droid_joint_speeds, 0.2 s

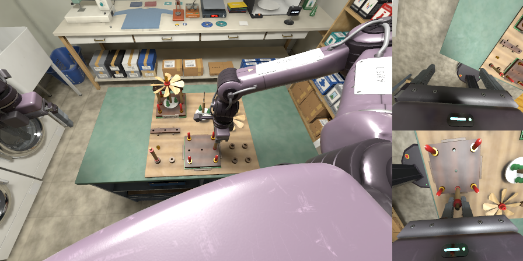R joints 99 57 -122 120 -65 -8 81, 373 -236 150, 0 0 -100, 93 -36 0, 18. L joints 125 42 -131 90 -75 25 132, 532 293 323, 0 0 -100, 0 -100 0, 110. Torso joints 898. Base. Head -23 59. Camera 119 -27 733, 48 -21 -85, -39 -92 0

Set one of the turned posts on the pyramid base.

[-0.10, -0.06, -0.06, -0.09, 0.13, -0.07, -0.05, 0.92, -0.02, 0.00, 0.00, 0.00, 0.02, -0.02, 0.01, 0.00, 0.011, 0.000, 0.000, 0.00, 0.00, 0.00]
